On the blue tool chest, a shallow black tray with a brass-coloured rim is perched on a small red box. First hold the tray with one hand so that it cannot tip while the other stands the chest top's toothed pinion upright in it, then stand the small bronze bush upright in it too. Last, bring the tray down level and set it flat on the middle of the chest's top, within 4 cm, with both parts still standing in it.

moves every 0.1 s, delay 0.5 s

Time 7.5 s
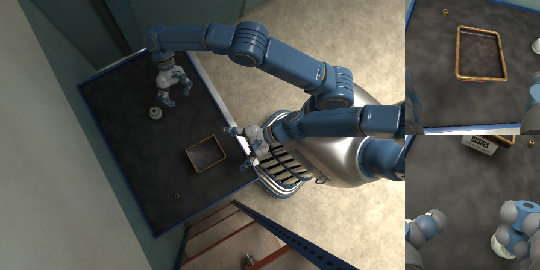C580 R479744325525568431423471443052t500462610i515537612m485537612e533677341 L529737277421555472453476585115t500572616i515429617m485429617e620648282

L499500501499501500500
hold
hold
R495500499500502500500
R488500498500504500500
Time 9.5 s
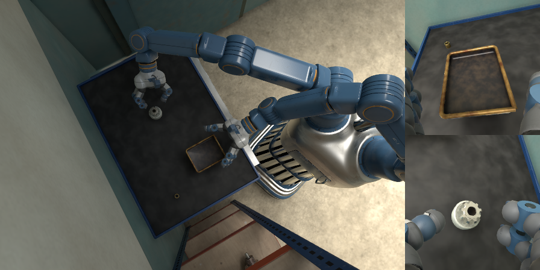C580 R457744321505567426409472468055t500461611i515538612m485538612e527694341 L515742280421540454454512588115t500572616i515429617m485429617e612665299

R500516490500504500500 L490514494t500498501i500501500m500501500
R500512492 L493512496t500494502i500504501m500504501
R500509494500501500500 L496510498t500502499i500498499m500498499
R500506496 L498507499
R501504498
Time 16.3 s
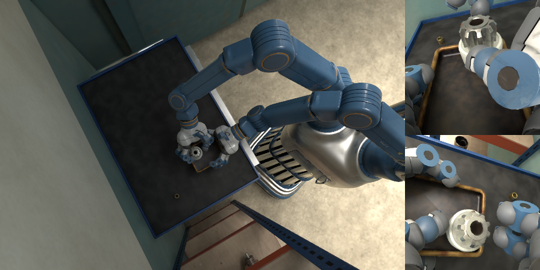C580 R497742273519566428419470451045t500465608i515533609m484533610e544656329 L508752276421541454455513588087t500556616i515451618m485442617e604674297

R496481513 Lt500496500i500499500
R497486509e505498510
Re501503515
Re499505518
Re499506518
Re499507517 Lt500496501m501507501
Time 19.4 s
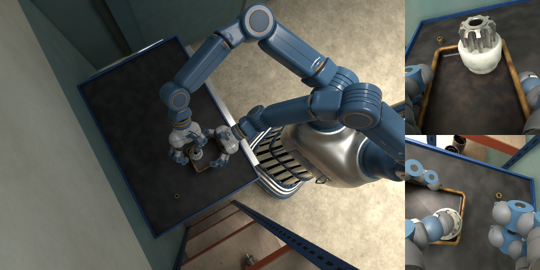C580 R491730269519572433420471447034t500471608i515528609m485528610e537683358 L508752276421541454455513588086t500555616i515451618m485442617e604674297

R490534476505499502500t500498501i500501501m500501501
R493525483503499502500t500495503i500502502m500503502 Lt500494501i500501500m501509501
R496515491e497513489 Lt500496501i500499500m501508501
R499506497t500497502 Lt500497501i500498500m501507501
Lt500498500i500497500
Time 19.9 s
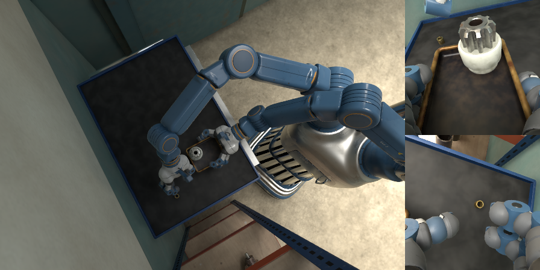C580 R481742246516581444424474440024t500477606i515524608m485523608e526690332 L508752276421541454455513588088t500556616i515449618m485442617e605674297

Lt500497500
Lt500495500i500499500m501508501
Re500503502 Lt500493501i500502500m501509501
Re499509503
Re498514503 Lt500494501
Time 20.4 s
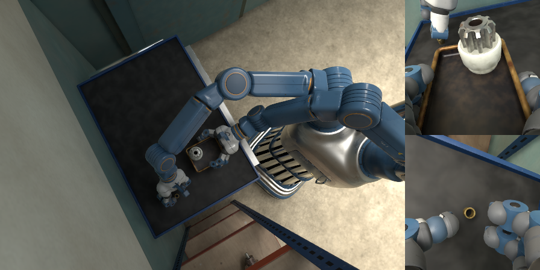C580 R478754238515584449426475438026t500475607i515524609m485523609e524699321 L508752276421541454455513588087t500556616i515451618m485442617e604674297

R500500500501500500500e498516501 Lt500495500i500501500m502508501
R500501500e498515500 Lt500496500i500499500
R500503499e499510499
R500506498 Lt500497501m501507501
R501512495 Li500498500
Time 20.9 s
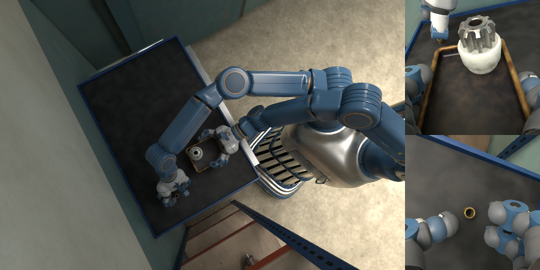C580 R478754238515584448426475438027t500474608i515524609m485524609e524700321 L508752276421541454455513588087t500555616i515450618m485442617e604674297

R501514494e501512498
R501509497 Lt500495500i500499500m501508501
R500503500 Lt500492500i500503500m501510501
Lt500491500i500504500m501511501
hold
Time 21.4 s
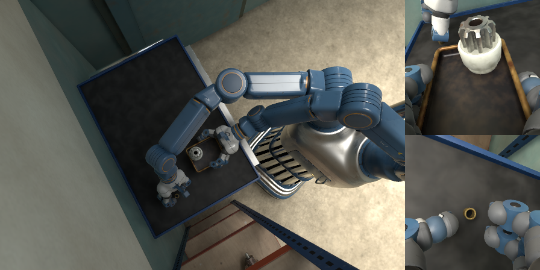C580 R478756237515585449426475438027t500474608i515524609m485524609e523707321 L508752276421541454455513588087t500556616i515450618m486442617e605675297

Lt500494501i500501500m501510501
Lt500496501i500499500m501508501
R500500500500501500500 Lt500498500i500497500m501507501
R500501499500503500500 Li500496500m501506501
R500502499500506500500
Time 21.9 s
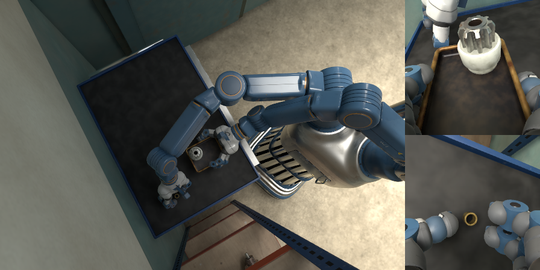C580 R478759236515585449426475438027t500474608i515524609m485524609e523710320 L508752276421541454455513588085t500555616i515452618m485442617e605675297

R500503499499511500500 Li500499500m501507501
R500504499499515500500 Lt500495501m501508501
R500506498500514500500 Li500501500
R501507496500511500500
R500508496500506500500 Lt500494501i500502500
R500508497500502500500 Lm501509501
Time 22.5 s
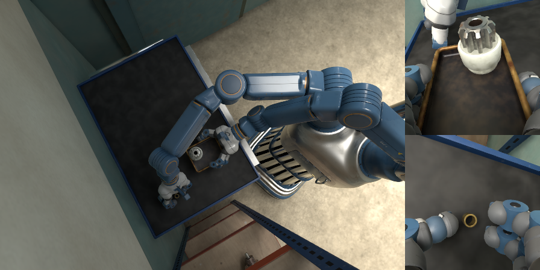C580 R479760235511585448422475443027t500474608i515524609m485524609e523710321 L508752276421540454455513588088t500556616i515449618m486442617e605675297

R500507498
R500504499 Lt500494500
R500504499
hold
Rt500503501i500495500m500495500 Lt500495500m501508501
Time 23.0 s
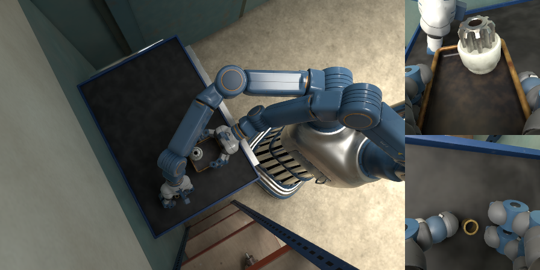C580 R479764234501585447412475459027t500474608i515524609m485524609e523708325 L508752276421540454455513588087t500555616i515450618m486442617e605675297

Lt500496501i500499500
Lt500497501i500498500m501507501
Rt500503502i500495500m500495500 Lm501506501
R499502500t500503501i500495500m500495500 Lm501507501
Rt500503501i500495500m500495500 Lt500494500i500501500m501509501
Rt500504501i500495500m500495500 Lt500491500i500504500m501511501
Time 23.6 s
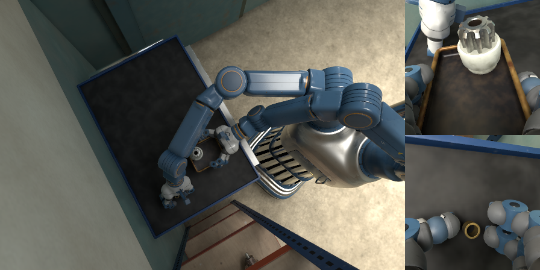C580 R479765233501585447412475459022t500477606i515522609m485522609e523708324 L508752276421540454455513588087t500555616i515451618m485442617e605675297

Ri500494502m500494502 Lt500490500m501512501
Rt500498501i500494503m499500500 Lt500492500m501511501
Ri500493501 Lt500494501i500501500m501510501
Ri500493499 Lt500496501i500498500m501508501
Rt500502500i500499498m500496499 Lt500497501i500497500m501507501
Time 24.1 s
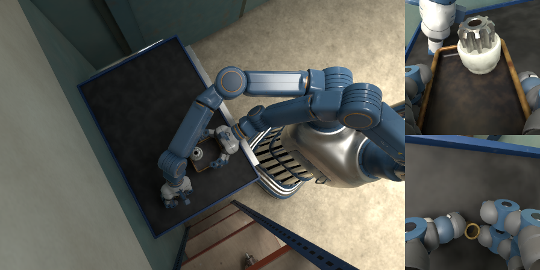C580 R479765233501585447412475459011t500482607i515516609m485516610e523708324 L508752276421540454455513588087t500555616i515449618m485442617e605675297

Rt500503499i500500497m500495498 Lt500498500i500496500
hold
R500501500t500503499 Lt500495500i500500499m501508501
R501498500 L500501500t500493501i500502500m501510501
R501490500e500498501
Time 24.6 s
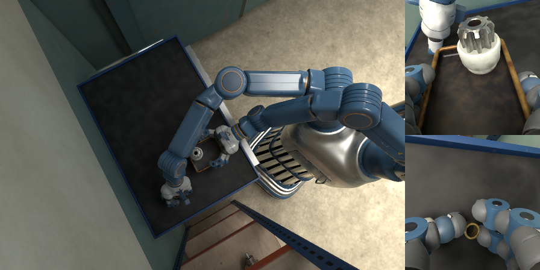C580 R479765233501585447412475459007t500482607i515508611m485515610e523708324 L508752276421540454455513588086t500555616i515452618m485442617e605675297

R500480500t500502499i500500501m500496498 Lm501509501
R500478500t500501499i500501501 Lt500495500i500499500m501508501
R500482500 Lt500496500
R500489500
R500495500 Lt500496500m501507501
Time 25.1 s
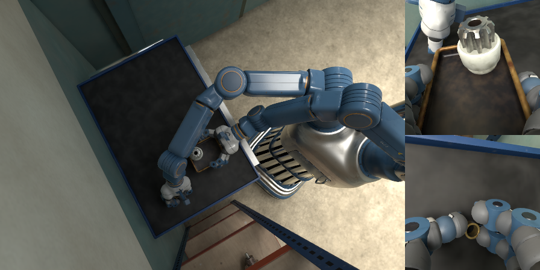C580 R479764233501585447412475459005t500484608i515509609m485515610e523708324 L508752276421540454455513588087t500555616i515450617m485442617e605675297

Lt500497501i500499500
Rm502497499
Li500498500m501506501
R502496503 Lt500495500i500499500m501507501
R505491507500498501500 Lt500493500i500502500m501509501
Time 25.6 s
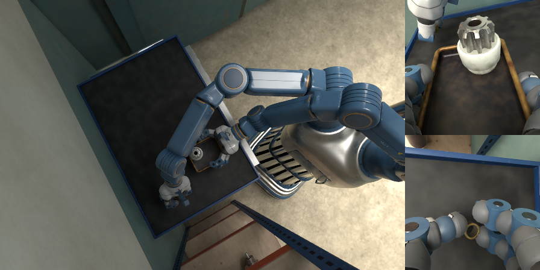C580 R478756233501585447412475459006t500483608i515509610m484514610e523704325 L508752276421540454455513588087t500556616i515450618m486442617e604674297

R510481514499495503500 Lt500491500i500504500m501511501
R516471521499493504500e506484530 Lt500492500
R521466528499491505500 Lt500494501i500501500m501510501
R524467532498489506500 Lt500496501i500499500m501508501
R527472535498488507500 Lt500497501i500497500m501507501
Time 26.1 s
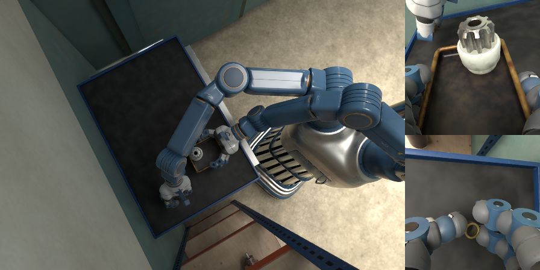C580 R479754234501585447413475459006t500483608i515510610m485514611e523703325 L508752276421540454455513588088t500556616i515449618m486442617e604674297

R529478537498487507500t500502499m501496497e518488543 Lt500498500
R526489534498488506500i500499500 Li500497500m501506501
R520502527498490505500m501495497 Lt500495500i500499500m501508501
R513513517499493503500 Lt500494501i500501500
R506521508m502496498 Lm501509501
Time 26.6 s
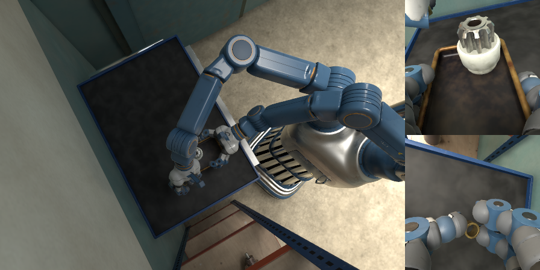C580 R489739247501583445423465446006t500483608i515510610m485514611e528694342 L508752276421540454455513588086t500555616i515452618m486442617e604674297

R502524502t500501499i500501500m502497498
R501521501e498513502 Lm501508501
R502516501
R503513502
R504510502
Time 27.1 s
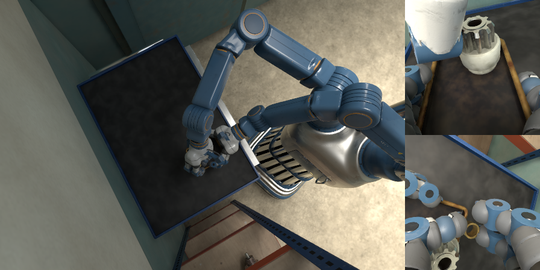C580 R500739262503582443437457435005t500483608i515509610m485514610e536691360 L508752276421540454455513588087t500556616i515450618m486442617e604675297

R505508503
R504506503
R503504502m501497498
Rt500501500m500499499
Rt500499500m500501500
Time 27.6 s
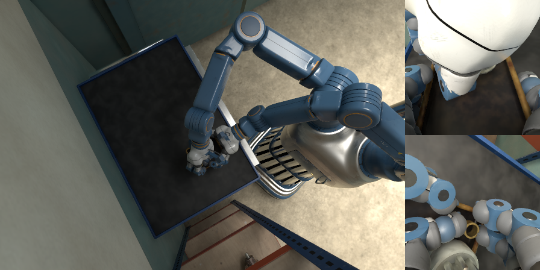C580 R501748262503582443437457435006t500483608i515510610m485514610e535696362 L508752276421540454455513588087t500555616i515450618m486442617e605674297

Ri500502499
Rt500498500i500503499m500501500
Rt500497500i500504499m500502499
Rt500497500
Rt500496501m501502500
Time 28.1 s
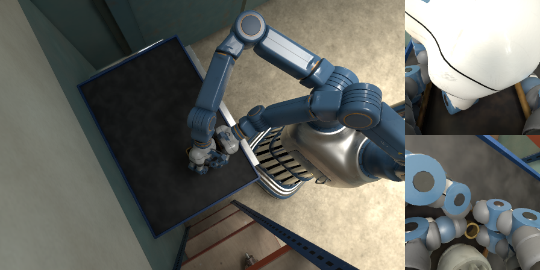C580 R503751263503582443437457435007t500483608i515510610m485515610e536697363 L508752276421540454455513588087t500555616i515450618m486442617e604674297

hold
Rm500501500
Rt500497501
Rt500497501
hold
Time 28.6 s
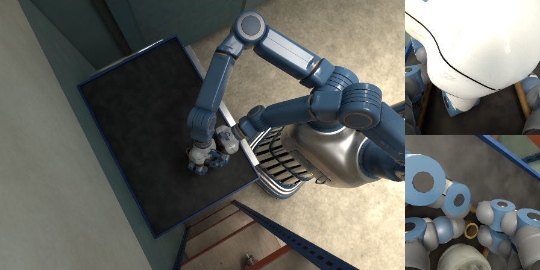C580 R503750263503582443437457435013t500480607i515514608m485517610e536697363 L508752276421540454455513588087t500555616i515450618m486442617e604674297

Rt500497502
R499500500
R498499499t500497502
R496495498
R494491497
R493485497t500501500i500503500m500501500
R493478497t500504500i500504501
R492470497e499490494 Lt500489500i500505500m501514501
R490464497e499489493 Lt500481499i500511500m501520500
R488457502t500501499m500500499e501485494 Lt500478498i500513499m501523500
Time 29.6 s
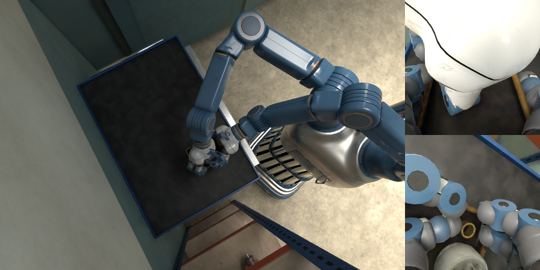C580 R502749263504582443437458435016t500477608i515514609m485518610e536697362 L508752276421540454455513588087t500555616i515450618m486442617e604675297

R489452508e504482497 Lt500477497i500512498m501525499
R490450512t500495499i500506500m500505499e506481499 Li500508499
R490450514t500489500i500512500m500511500e506482498
R492459512t500485500i500514500m500516500 L501500500t500479498m502526499
R495472508t500481504i500519504m500519504 L501499500500500502500
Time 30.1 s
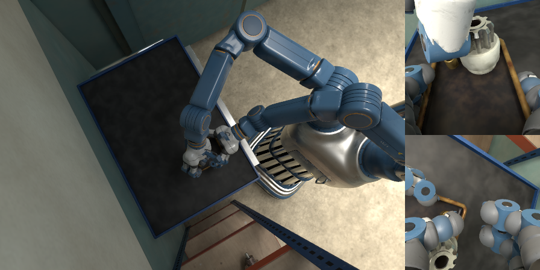C580 R498736261503582443437457435015t500480609i515517609m485519610e535692359 L508752276421540454455513588084t500554616i515454618m486442617e604674297

R497484504t500486504 L501496500
R499494502 L501493500499500503500
L500492500
Rm500502501 L500493500m506527499
L500495500500499502500
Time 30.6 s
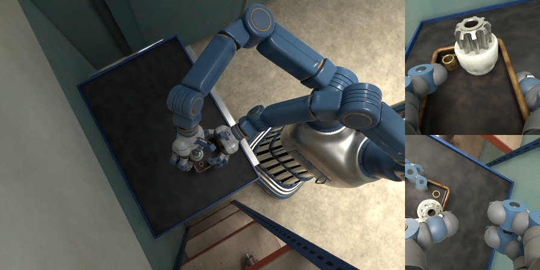C580 R492711267503582443437457435031t500472608i515526609m485526609e538682358 L508752276421540454455513588077t500552616i515465617m485441616e605675297

L500496500
hold
L501498501m507527499
hold
L498498502499502501500
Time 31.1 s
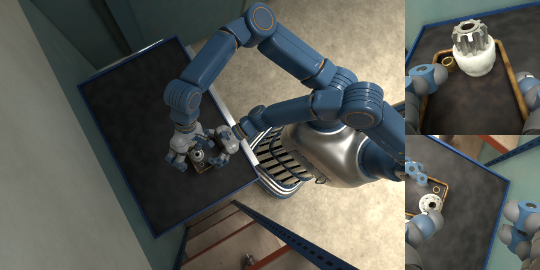C580 R491707268503582443437457435059t500459612i515540613m485540613e538680357 L508750276420538453455513588076t500552616i515466617m482441616e605674297

L494497505499504500500
L487496509500506500500m508527499
L480495513500509499500
L475496516500512499500
L472497518499514499500
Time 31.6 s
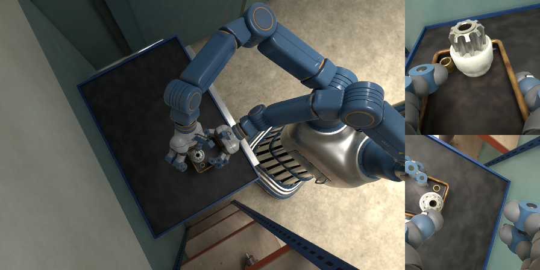C580 R491707268503582443437457435059t500458612i515540613m485541613e538680357 L508749276420537453454512588076t500552616i515466617m483441616e605674298

L471499519500514499500
L472501519500514499500
L473505518500513499500
L473510518500513499500
L474513517500513499500
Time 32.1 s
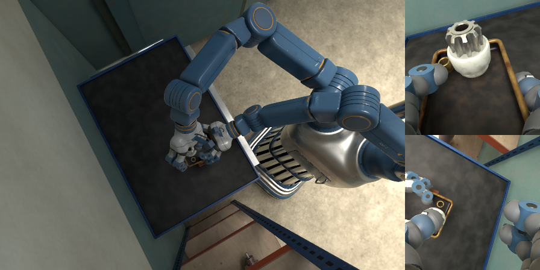C580 R491707268503582443437457435059t500458612i515540613m485541613e538680357 L500748281415538464467513593076t500552616i515466617m484441616e603675295

L474515517500512499500
L476517516500512499500
L478517514500511500500
L483515511500508500500m508527499
L489513508500505500500
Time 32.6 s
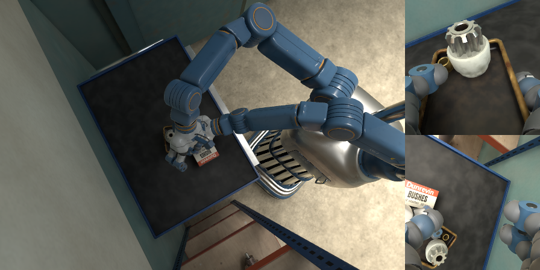C580 R491707268503582443437457435059t500458612i515540613m485541613e538680357 L484750291410541486491514599076t500552616i515466617m484441616e596685289

L494510506500503501500
L498507503
L500504500
L500502500t500481498m506525499
L500501500500500500500t500491500m502512501
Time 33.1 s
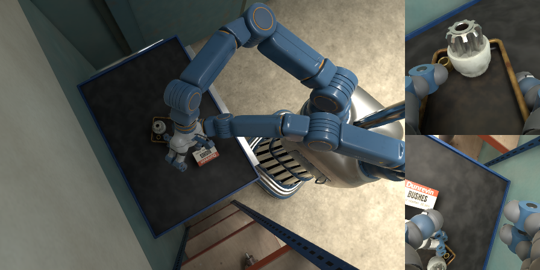C580 R491707268503582443437457435059t500458612i515540613m485541613e538680357 L472760298410543504511514598076t500552616i515466617m484441616e591704285

Lt500501500m500501500
L500501501500500500500i500499501m500499500
Lt500502500i500498501
Lt500502500i500497501m502499500
Lt500504500i500496501m502498500
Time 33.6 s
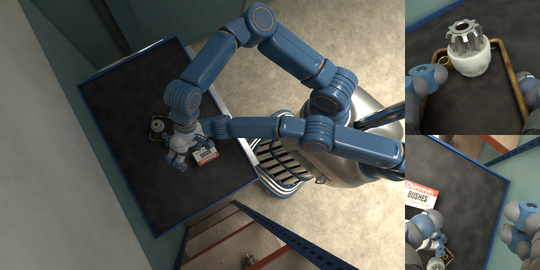C580 R491707268503582443437457435059t500458612i515540613m485541613e538680357 L470763299410543506513514598076t500552616i515466617m485441616e590710284

Lt500511500i500481502m502493501
Lt500514500i500479501m502489501
Lt500515498i500479499m501493501
Lt500512498i500485498m500500501
Lt500508497i500490498m499505501
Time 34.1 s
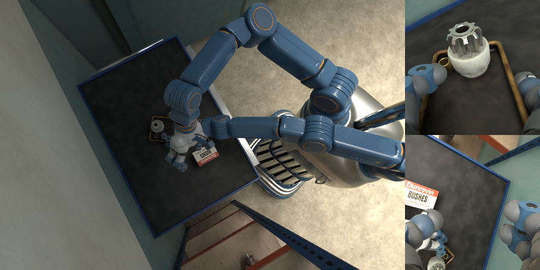C580 R491707268503582443437457435059t500458612i515540613m485541613e538680357 L470763299410543506513513598080t500554616i515464617m483438616e590711284

Lt500505498i500494499m499506500
Lt500502499m500505500
hold
Lt500499501i500499500
Lt500498501
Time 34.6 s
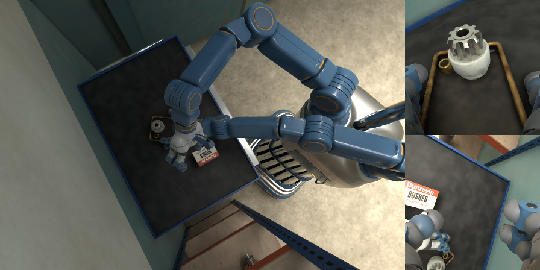C580 R491707268503582443437457435059t500458612i515540613m485541613e538680357 L470763299410543507513513598110t500568616i515442619m485429617e590711284

Lt500497501
L501500500t500497501
L501496499t500496501
L503490497
L508481498t500497500
L517475498
L527470497
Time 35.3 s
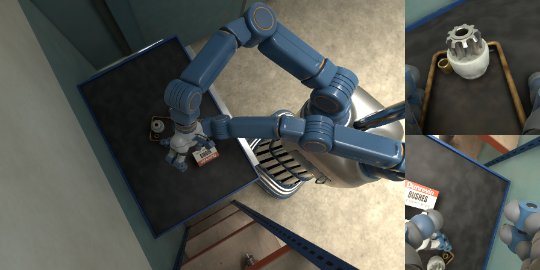C580 R492707268503582443437457435059t500458612i515540613m485541613e538680357 L470763300410543507514513598112t500570615i515436618m485436618e590711284

L534468498
L537469498
L532475497
L522482497
L511491498
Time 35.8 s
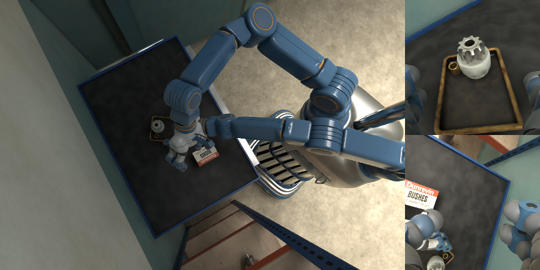C580 R491707268503582443437457435059t500458612i515540613m485541613e538680357 L475755298410543506513514598107t500566616i515436618m485436618e590698280

L503497499
hold
L500499499
hold
hold
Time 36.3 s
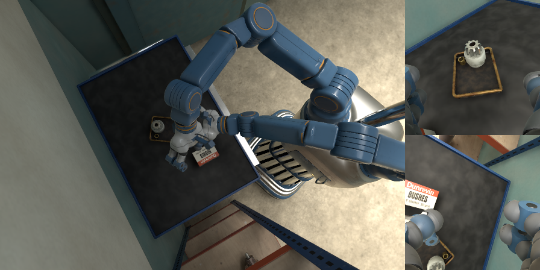C580 R492707268503582443437457435059t500458612i515540613m485541613e538680357 L491741298410543507514514598107t500566616i515436618m485436618e597672273

hold
hold
hold
hold
hold
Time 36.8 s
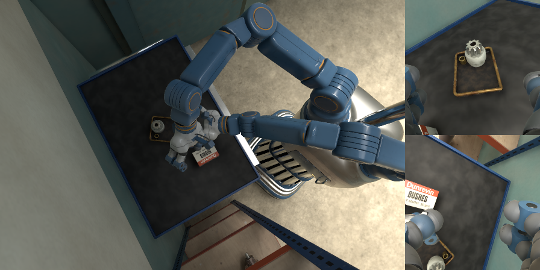C580 R491707268503582443437457435059t500458612i515540613m485541613e538680357 L491741297410543506514514598107t500566616i515436618m485436618e598671273

hold
hold
hold
hold
hold
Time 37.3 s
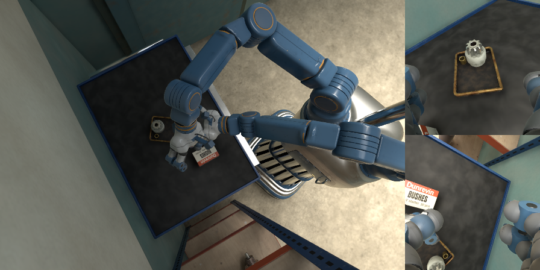C580 R491707268503582443437457435059t500458612i515540613m485541613e538680357 L491741297410543506514514598107t500566616i515436618m485436618e598671273

hold
hold
hold
hold
hold
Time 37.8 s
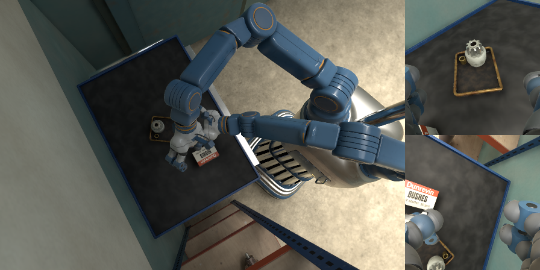C580 R491707268503582443437457435059t500458612i515540613m485541613e538680357 L491741297410543506514514598107t500566616i515436618m485436618e598671273

done
